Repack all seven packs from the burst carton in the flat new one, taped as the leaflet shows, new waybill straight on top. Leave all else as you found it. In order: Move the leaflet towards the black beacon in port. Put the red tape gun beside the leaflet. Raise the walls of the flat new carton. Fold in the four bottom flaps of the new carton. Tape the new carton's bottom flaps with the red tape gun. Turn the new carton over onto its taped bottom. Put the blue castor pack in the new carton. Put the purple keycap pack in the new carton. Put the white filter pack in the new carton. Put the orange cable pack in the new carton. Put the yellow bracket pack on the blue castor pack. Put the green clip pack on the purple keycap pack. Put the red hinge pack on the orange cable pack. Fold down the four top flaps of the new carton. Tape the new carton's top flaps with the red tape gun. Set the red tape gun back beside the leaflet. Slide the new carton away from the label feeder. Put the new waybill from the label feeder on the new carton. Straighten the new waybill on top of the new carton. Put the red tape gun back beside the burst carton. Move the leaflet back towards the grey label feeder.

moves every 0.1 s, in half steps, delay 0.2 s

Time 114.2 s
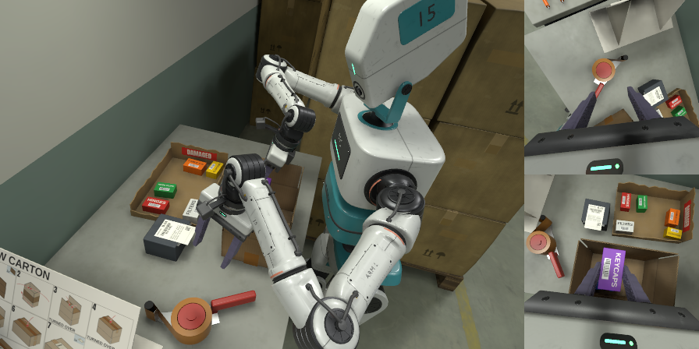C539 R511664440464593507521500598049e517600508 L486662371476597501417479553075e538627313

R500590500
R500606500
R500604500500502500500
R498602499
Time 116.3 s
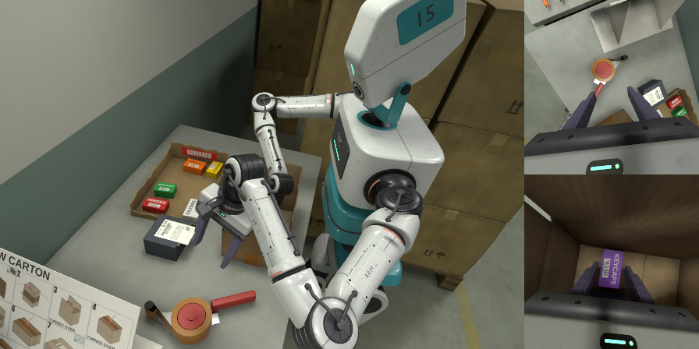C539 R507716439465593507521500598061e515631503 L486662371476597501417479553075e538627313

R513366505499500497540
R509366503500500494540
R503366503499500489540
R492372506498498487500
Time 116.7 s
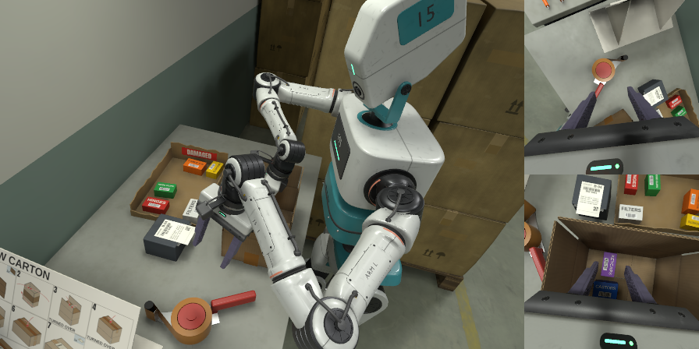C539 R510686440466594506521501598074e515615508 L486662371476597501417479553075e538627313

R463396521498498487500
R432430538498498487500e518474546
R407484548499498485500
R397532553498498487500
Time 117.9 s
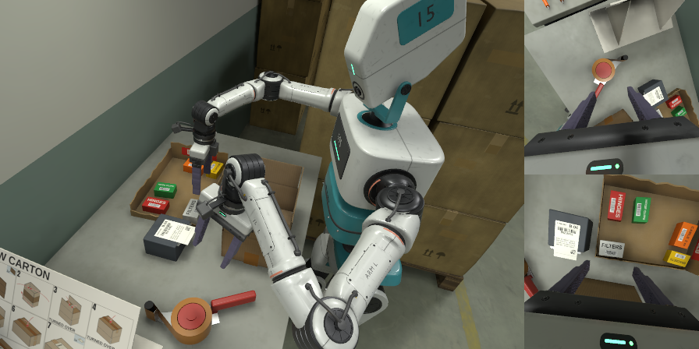C539 R465689464496600501517500599102e518618520 L486662371476597501417479553075e538627313

R487578506501500498500
R496528501
hold
hold
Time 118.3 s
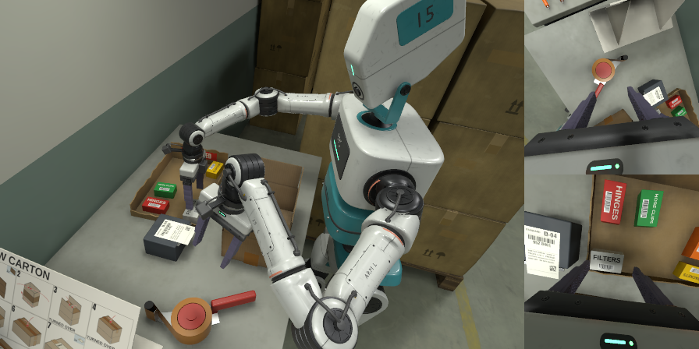C539 R459708467501600500516500599102e517630514 L486662371476597501417479553075e538627313

R498530487
R498558476
R499560478
R499546491
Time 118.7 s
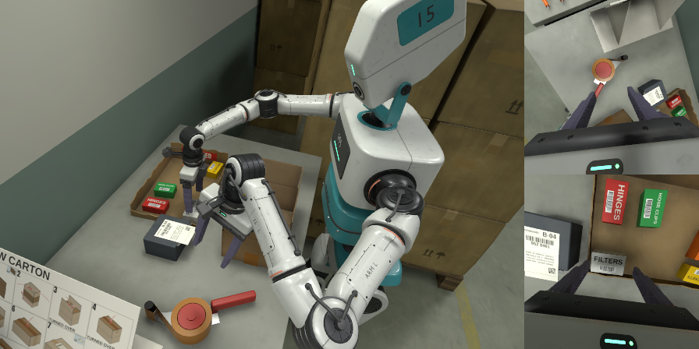C539 R459715464500600500516500599102e517633510 L486662371476597501417479553075e538627313

R501524498
R499508502
hold
R500500500500500500497
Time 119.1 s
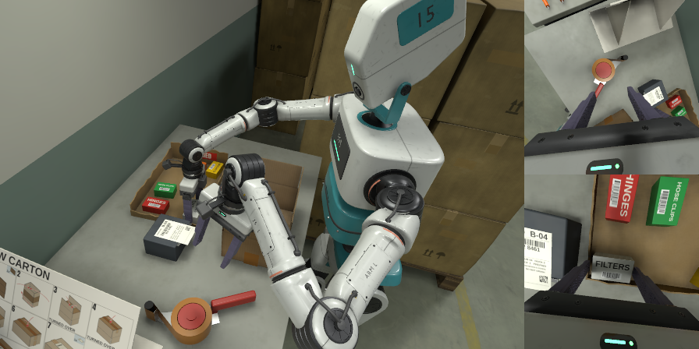C539 R459721463500600500516500599102e517637508 L486662371476597501417479553075e538627313

hold
hold
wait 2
R500500500500500500497
hold
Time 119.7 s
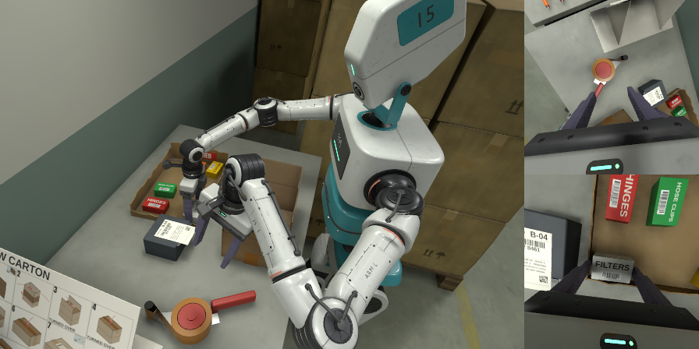C539 R459721463500600500516500599099e517637508 L486662371476597501417479553075e538627313

R500500500500500500497
hold
R500500500500500500497
hold
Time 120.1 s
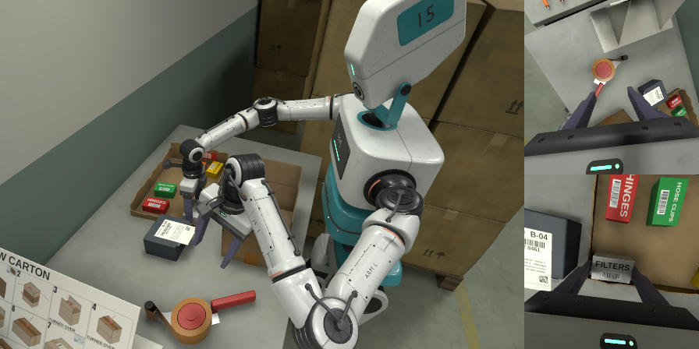C539 R459721463500600500516500599093e517637508 L486662371476597501417479553075e538627313

R500500500500500500497
hold
hold
R500500500500500500497
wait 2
R501500509e503494510
R502500518e503492516
R503498522
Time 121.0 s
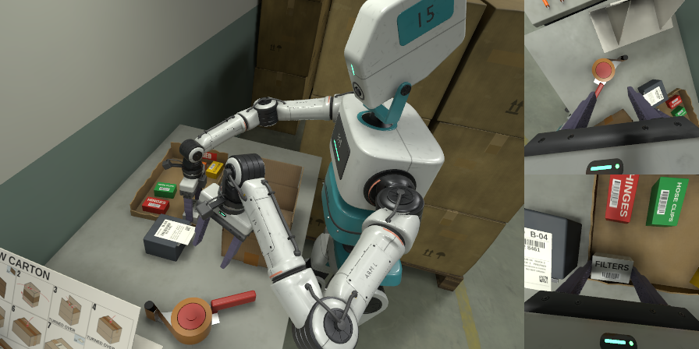C539 R459721463500600500516500599088e517637508 L486662371476597501417479553075e538627313

R504498518500500500518
hold
R501500504
R500500500
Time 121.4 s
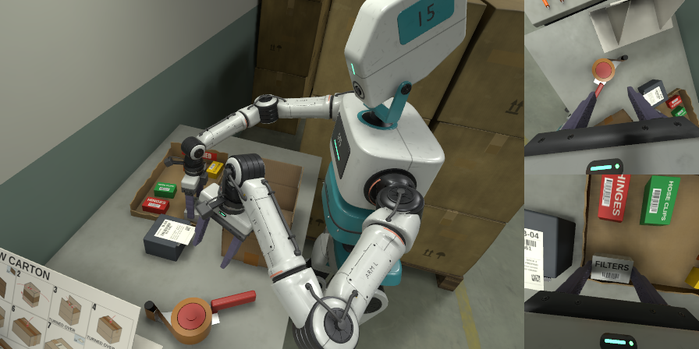C539 R460721467500600500516500599088e518636512 L486662371476597501417479553075e539627313

hold
hold
R500496500
R499476497
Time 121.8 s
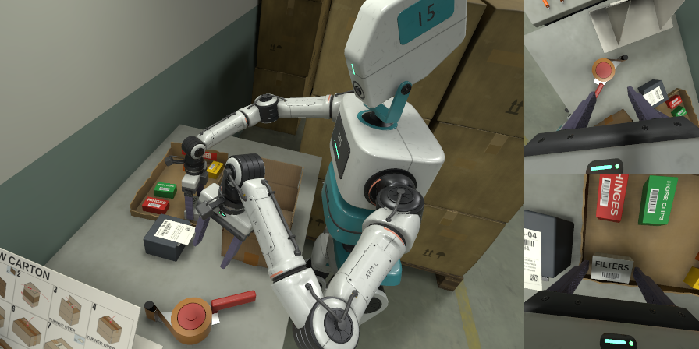C539 R460721468500600500516500599106e518636512 L486662371476597501417479553075e539627313

R499456497
R501466498
hold
hold
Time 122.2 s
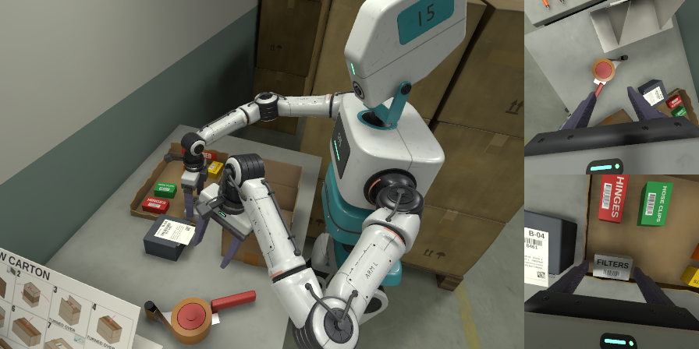C539 R460715467500600500516500599106e517633514 L486662371476597501417479553075e539627313

hold
R499524502
R499548504
R499550502
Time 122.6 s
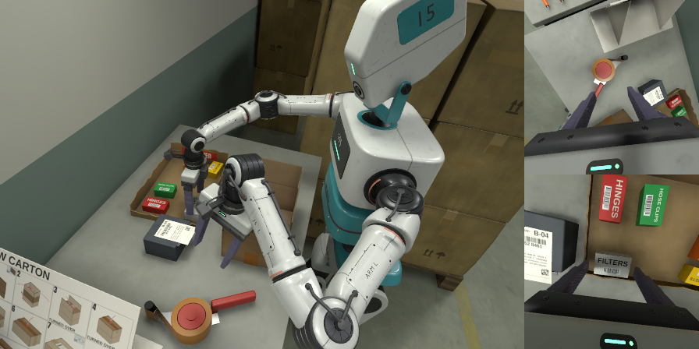C539 R460714467500600500516500599106e517633514 L486662371476597501417479553075e539627313

R498536499
R500518500
R500506500
hold
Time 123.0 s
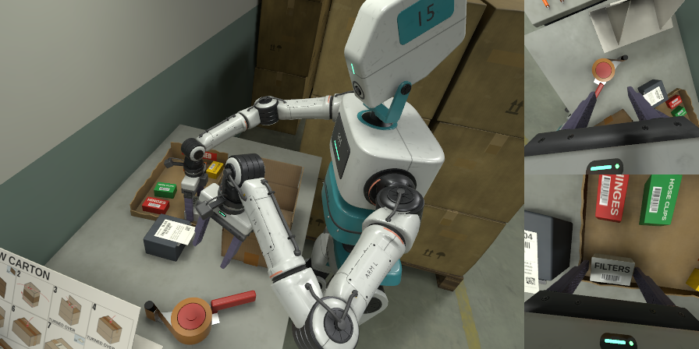C539 R460724467500600500516500599106e518638511 L486662371476597501417479553075e539627313

R500500500500500500482
hold
hold
hold
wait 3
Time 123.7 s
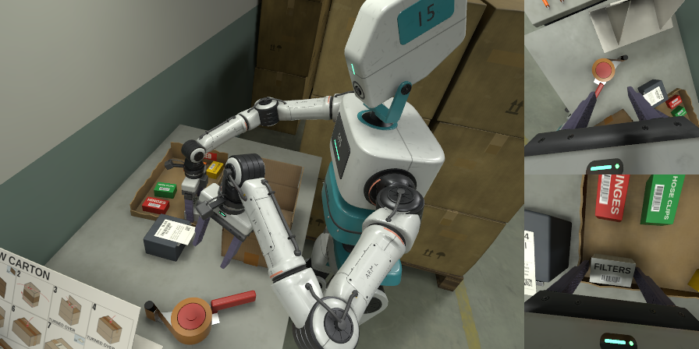C539 R460724467500600500516500599105e518638511 L486662371476597501417479553075e539627313

hold
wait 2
R502442501500500500497e497466520
R509386499e495436534
R518362498
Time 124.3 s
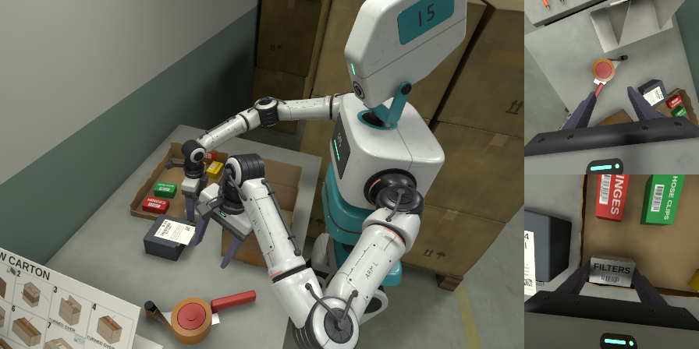C539 R460720467500600500516500599089e518635513 L486662371476597501417479553075e539627313

R527366496500502500500
R534368495
R540372495499502497500e508436526 Le500502500
R553378493
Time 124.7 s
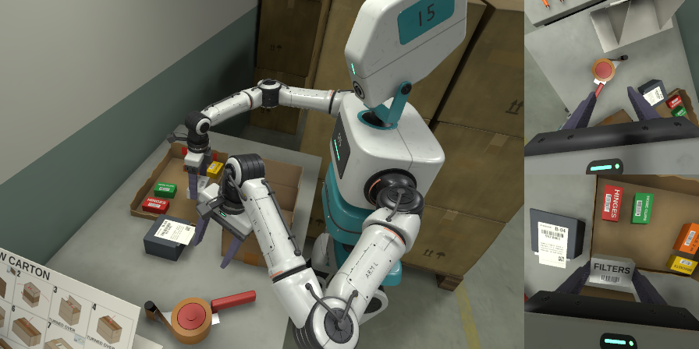C539 R464694467499600500517500599089e518624519 L486662371476597501417479553075e539627313

R569386490501502498500
R589406486501502498500
R609428485e521464532
R624458483501502498500e521474532
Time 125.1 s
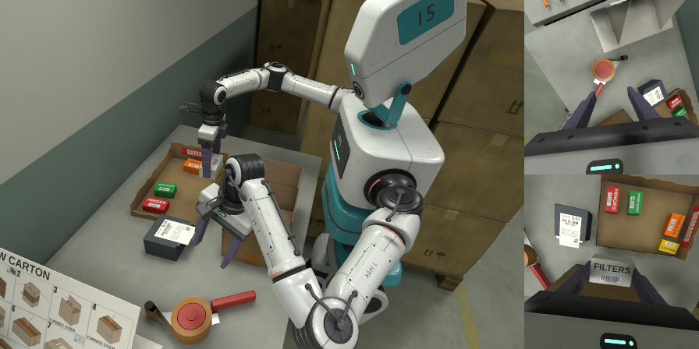C539 R477668465499600500518500598089e520612526 L486662371476597501417479553075e538627313

R631484482e517488529
R636500481499502496500e514494522
R636508481499502496500e509494511
R634514480499502497500e503494503
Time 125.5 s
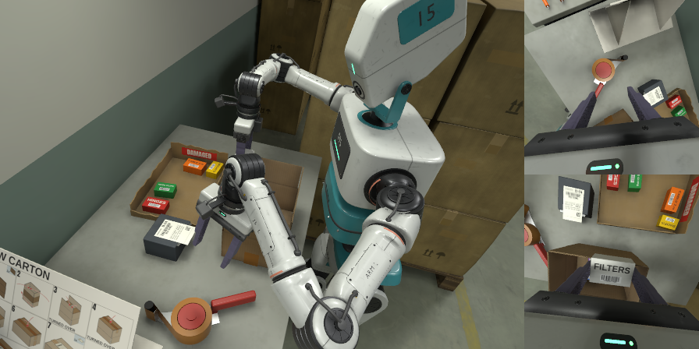C539 R508661462499600500520500598089e525606534 L486662371476597501417479553075e538627313

R625520480499502497500
R580516489
R529506495
hold
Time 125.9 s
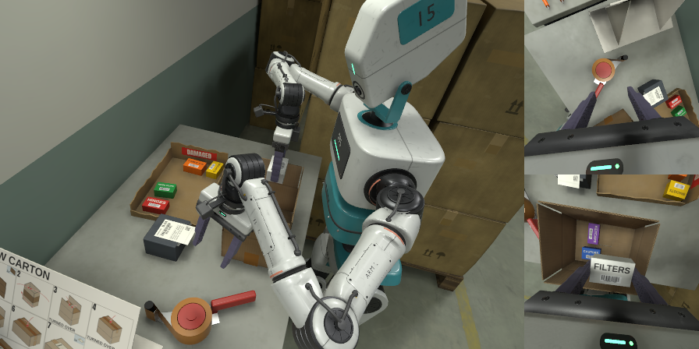C539 R531664459499600500521501598089e525605534 L486662371476597501417479553075e538627313

hold
R500500500501500498500
hold
R500524500
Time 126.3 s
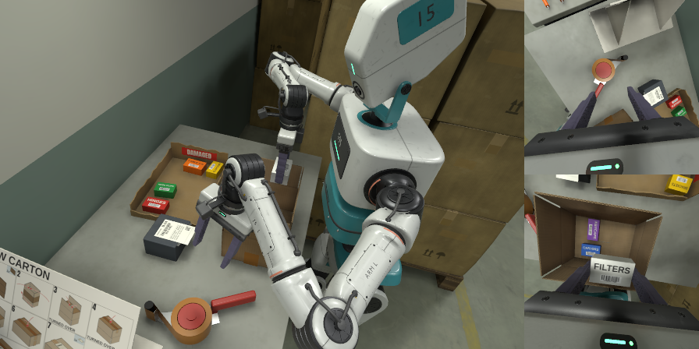C539 R532664458500600500521500598089e525605533 L486662371476597501417479553075e538627313

R501564498
R501594498
R501602498
R502602501e498552499
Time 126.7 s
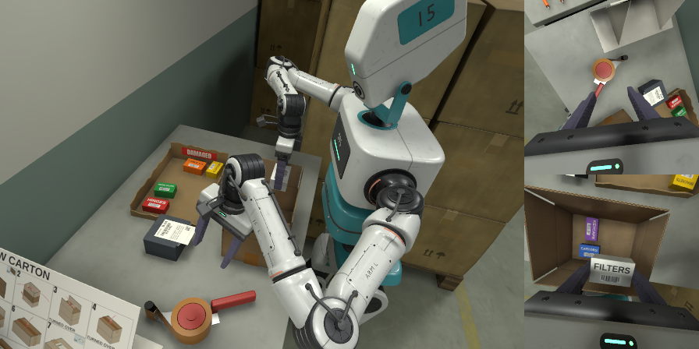C539 R532677458501600500521500598089e524612533 L486662371476597501417479553075e538627313

R506600502
R508598503
R511598504
R511596506
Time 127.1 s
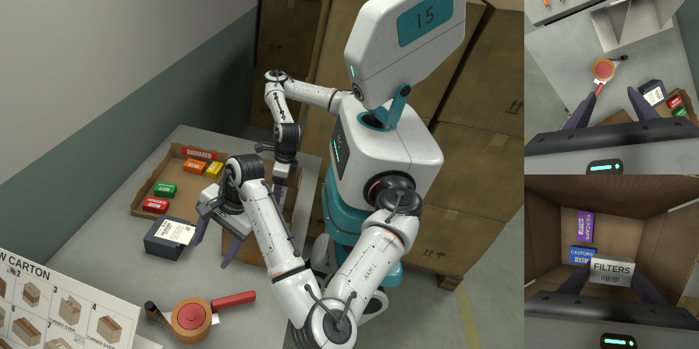C539 R533696458501600500521500598089e524621533 L486662371476597501417479553075e538628313

R509588505
R507574504
R504556501
R500534500499500502513
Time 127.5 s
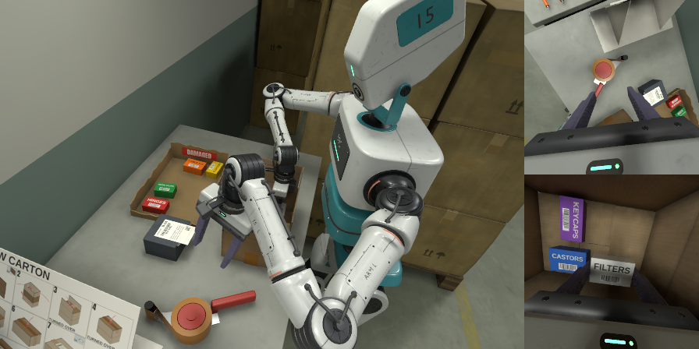C539 R535717460501600500521500598089e525634533 L486662371476597501417479553075e538628313

R500514500
R500502500500500500500
hold
hold
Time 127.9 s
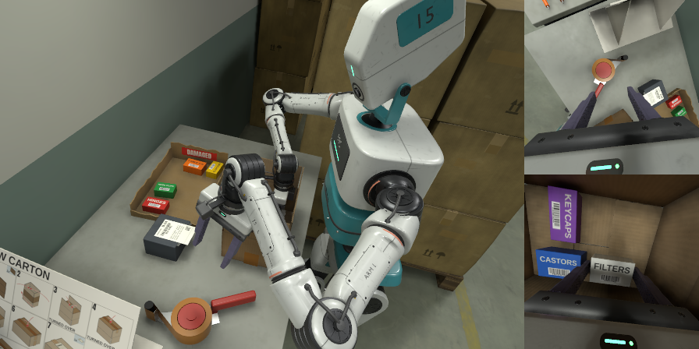C539 R535723460500600500521500598102e526639532 L486662371476597501417479553075e538628313

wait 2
R496444499
R493388496
R489370494
R489370494500500500464e491422497
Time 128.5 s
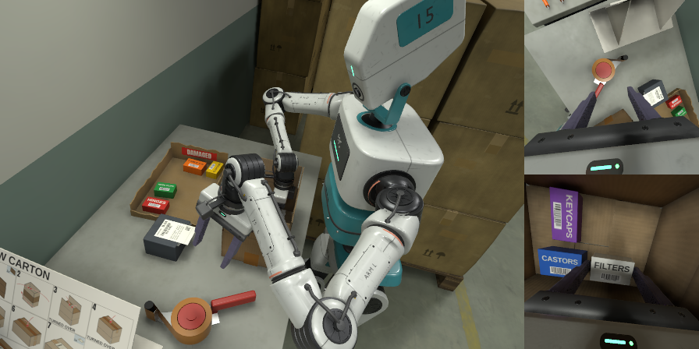C539 R535715459500600500521500598101e525632533 L486662371476597501417479553075e538628313

R491370497502500501500e492416497 Le503498499
R492370499501500503500e499416497
R490372503502500505500 Le500498500
R483374513504500508500
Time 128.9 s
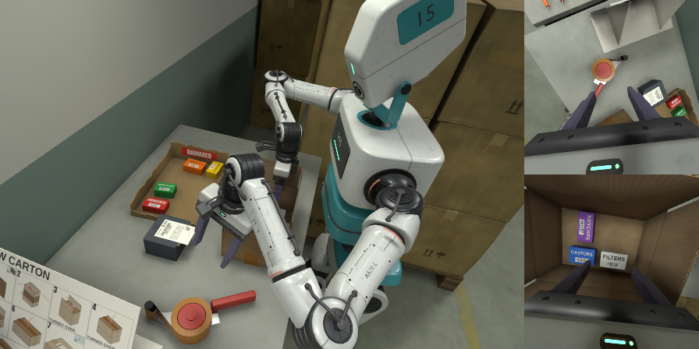C539 R533690458499600500521500598087e524619533 L486662371476597501417479552075e538627313

R458392536504502508500
R433420559504502508500
R415460576502502507500
R405494586503502510500
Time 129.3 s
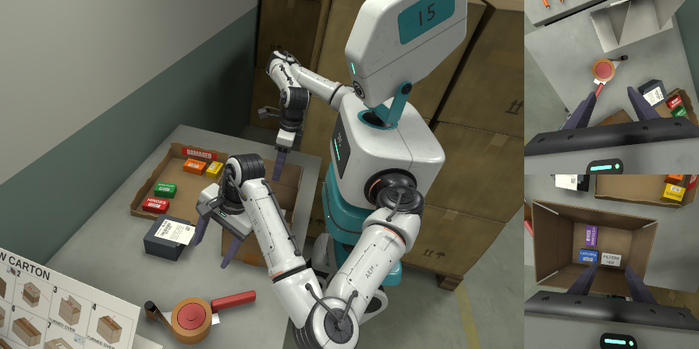C539 R528664462493600502522500598066e527603536 L486662371476597501417479552075e539627313

R402516589503502510500
R402526587503502510500
R403532585504502512500
R403538585504502512500
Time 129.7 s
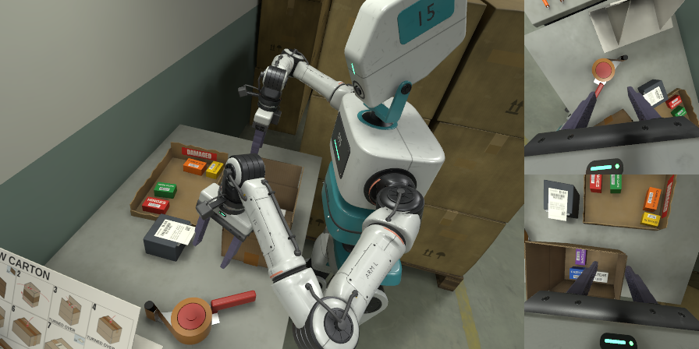C539 R508660479488599503523500597066e536607549 L486662371476597501417479553075e539627313

R403540585504500512500e524516521
R403542585502500511500
R404546583502502511500
R406550582502502511500
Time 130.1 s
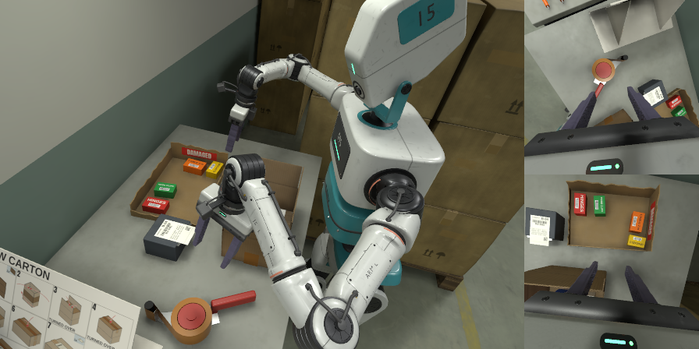C539 R484669500480598505524500597066e544613556 L486662371476597501417479553075e538627313

R409556579504502512500
R412564578504502512500
R416576571504502512500
R425586563502502511500
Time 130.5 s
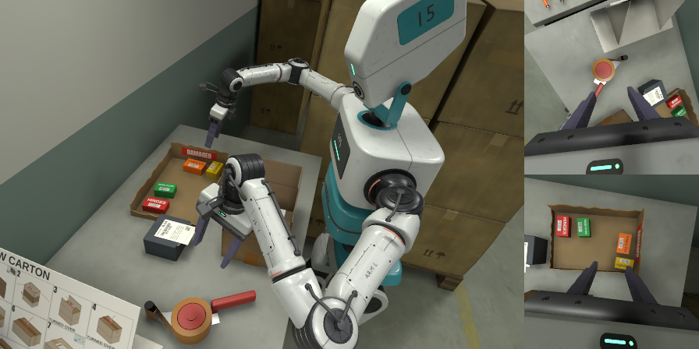C539 R466678516474596507526500597066e544617556 L486662371476597501417479553075e538627313

R441602548503500510500e486536485
R461606533503500510500e486538485
R480570514
R493526502
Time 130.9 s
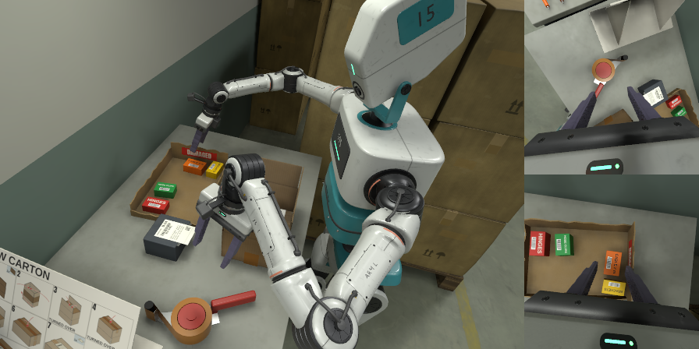C539 R450697529468594509527500596066e540625553 L486662371476597501417479553075e538627313

hold
hold
hold
hold
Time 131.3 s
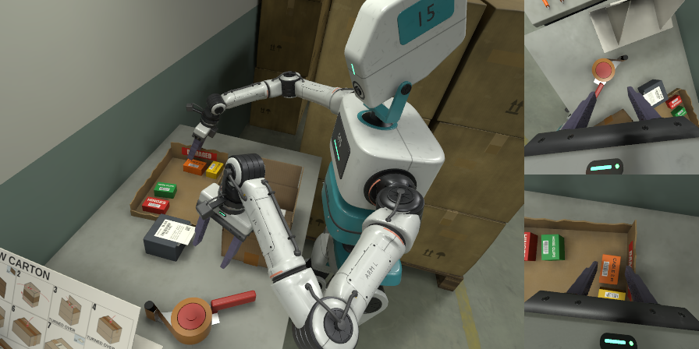C539 R448706531466593510527500596066e540628552 L486662371476597501417479553075e538627313

R501530498
R503558499
R501568498
R500562500
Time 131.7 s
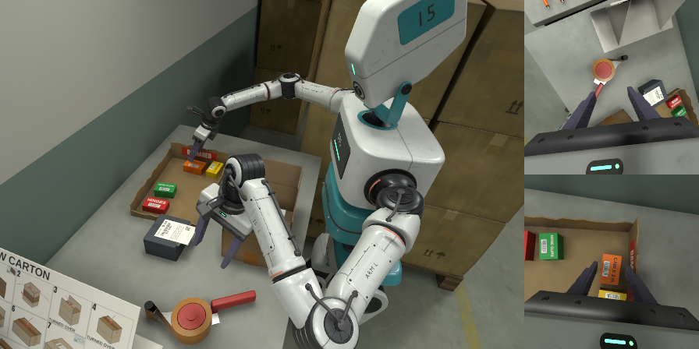C539 R448710531466593509526500596066e539629551 L486662371476597501417479553075e538627313

R500552500
R500540500
R499522502
hold
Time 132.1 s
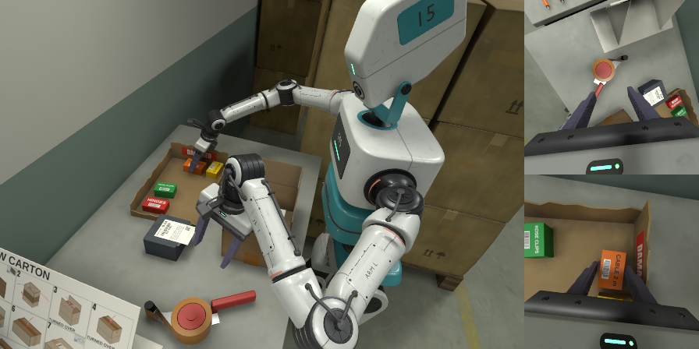C539 R448724531466593509527500596066e538636548 L486662371476597501417479553075e538627313

R500498500
R501498498500500500488
hold
R500500500
hold
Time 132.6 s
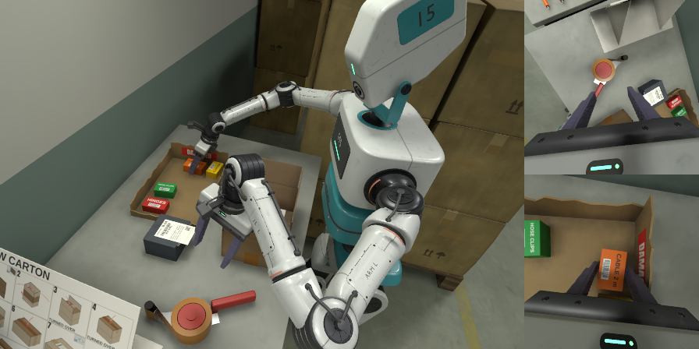C539 R448725531465593510527500596066e538637548 L486662371476597501417479553075e538627313

hold
R500500500500500500497
hold
hold
R500500500500500500496
R500500500500500500509
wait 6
R498442495500500500507
R492386487e499450515
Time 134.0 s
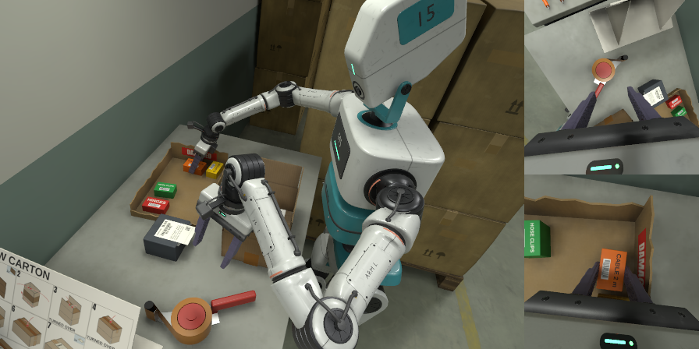C539 R448725531465593510527500596054e538637548 L486662371476597501417479553075e538627313

R484368467500498500500e487444502
R480380447e479450488
R498394425500498500500
R526406412
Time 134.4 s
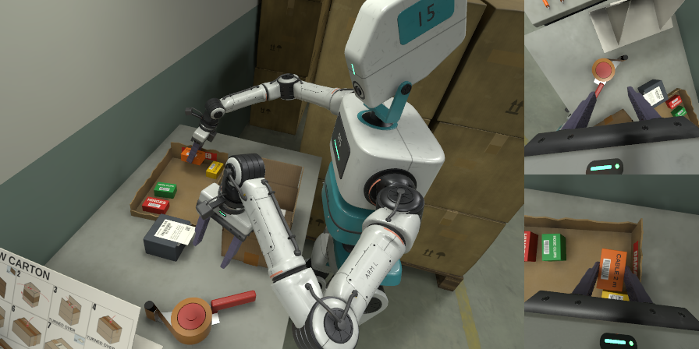C539 R446706527465593509526500597054e538628550 L486662371476597501417479553075e538627313

R551418407500498500500
R567428409
R577438410499498497500
R584444408499498497500
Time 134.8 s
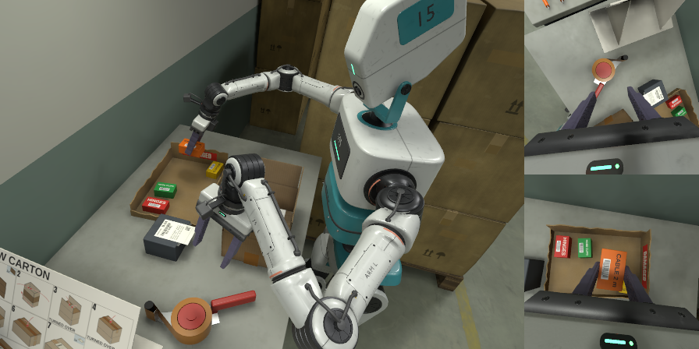C539 R451684509465593509525500597054e535620548 L486662371476597501417479553075e538627313

R590448410e489472488
R595452414499498497500e488468485
R600462418499498497500e484474480
R606470420e478478471
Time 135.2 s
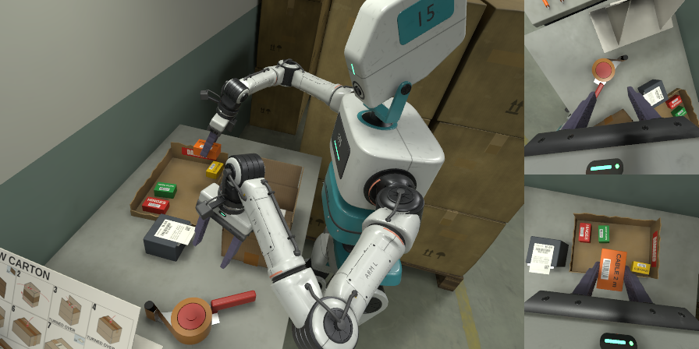C539 R469671490465593509524500597054e534614547 L486662371476597501417479553075e538627313

R613478425499498497500e476478466
R618486428e471482461
R621496436499498497500e469478449
R616502445e473456442
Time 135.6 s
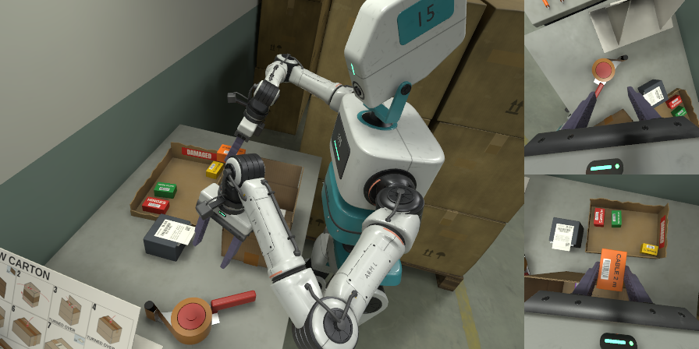C539 R492664473465593508522500598054e530609541 L486662371476597501417479553075e538627313

R575504467e486460461
hold
R503504499499500497500
hold
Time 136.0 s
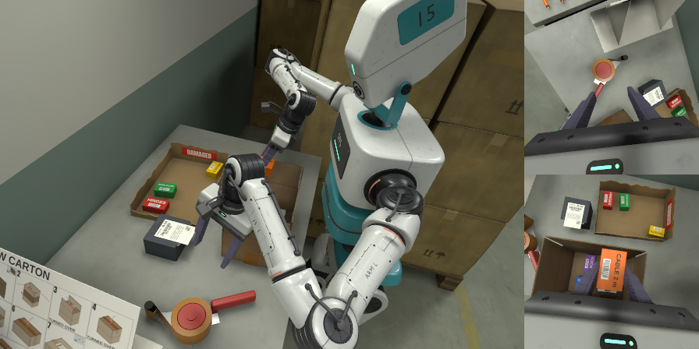C539 R515663462464593508521500598054e525601531 L486662371476597501417479553075e538627313

R501508498
R501544496
R499584496
R499602496
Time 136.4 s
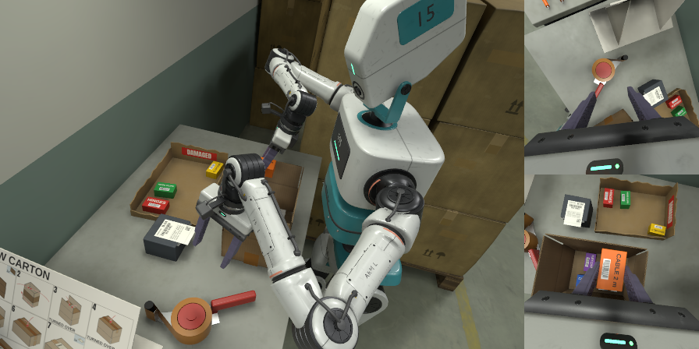C539 R515665462465593508521500598054e524604531 L486662371476597501417479553075e538627313

R499602496
R497602497
R496602501
R491602508
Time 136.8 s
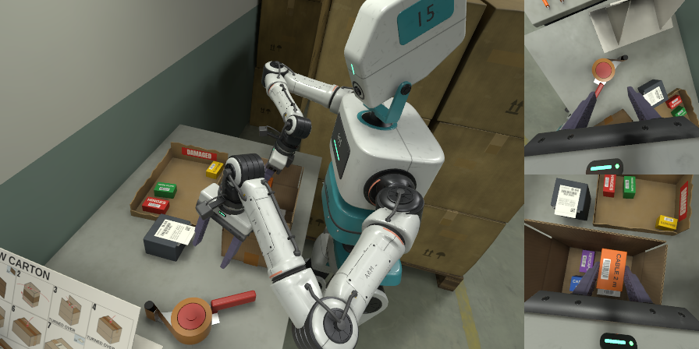C539 R515685461465593508521500598054e522614529 L486662371476597501417479553075e538627313

R488598511
R488592511
R491584508
R494566504
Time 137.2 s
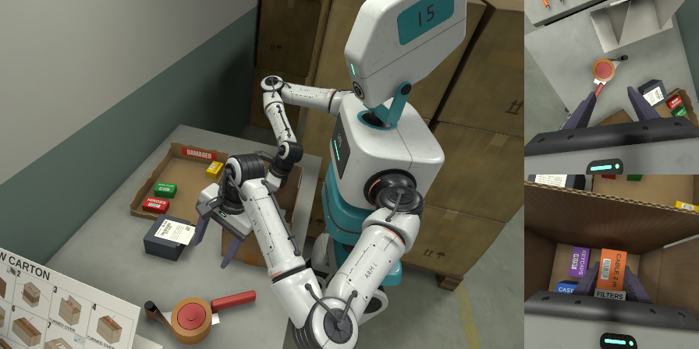C539 R513708462465593508521500598054e522627529 L486662371476597501417479553075e538627313

R497546501500500500512
R500524500
hold
hold
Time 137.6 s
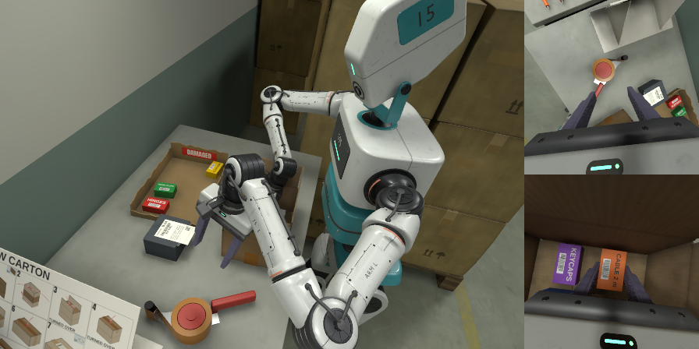C539 R511723464465593508521500598054e524635529 L486662371476597501417479553075e538627313

hold
hold
hold
hold
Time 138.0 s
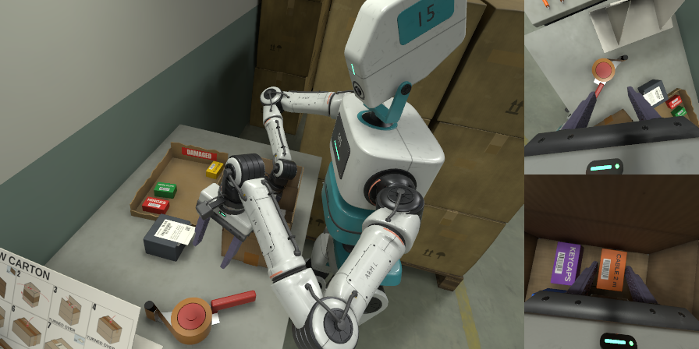C539 R511724463465593508521500598066e524636528 L486662371476597501417479553075e538627313

R503448497e492464504
R508394494
R512374489
R515374488500500500460
R511374491501500498460
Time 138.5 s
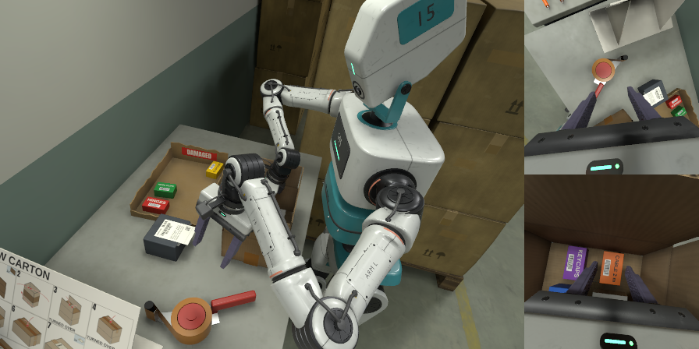C539 R513709463465593507521500598066e522629529 L486662371476597501417479553075e538627313

R508374494502502494460
R504374499501502492460
R499378508501502490460
R485390533502504488474
